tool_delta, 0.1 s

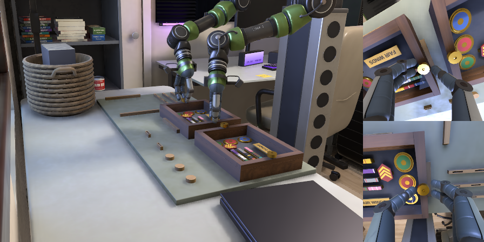R 17 375 1344, -1 100 1, -43 -1 90, 29, tips 0 -23 145, 12 23 147, -12 22 146. L 118 375 1123, 0 100 0, -8 0 -100, 29, tips 0 24 146, 12 -22 147, -12 -22 147. Base. Camera 1196, 1 33 94, 100 -2 0

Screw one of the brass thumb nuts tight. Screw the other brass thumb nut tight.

R500499499501500429499t500500500i500500500m500500500 L499501500499500430499t500500500i500501500m500500500 B500500500
